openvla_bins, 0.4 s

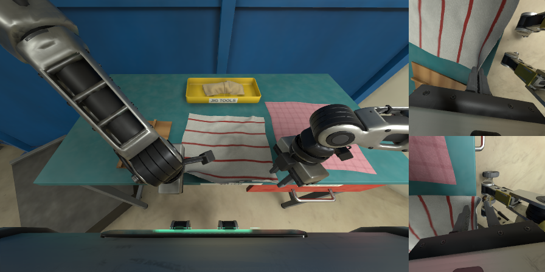R 216 120 399, -7 66 75, 20 74 -64, 32. L -75 108 414, 0 33 94, 1 94 -33, 2. Base. Head 0 55. Camera 1297, 0 -57 -82

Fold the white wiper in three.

126 138 141 128 132 131 75 128 128 128 128 128 128 0 128 128 128 128 128
